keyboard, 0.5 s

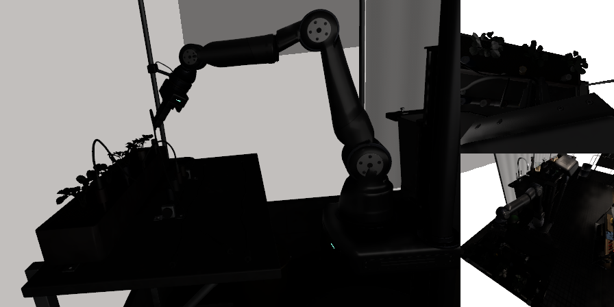R -238 145 966, -62 78 11, -30 -37 88, 11. Base. Camera 348, -3 27 96, 99 11 0

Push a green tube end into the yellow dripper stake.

> a40 f23 s26 k19 e7 l3 x11
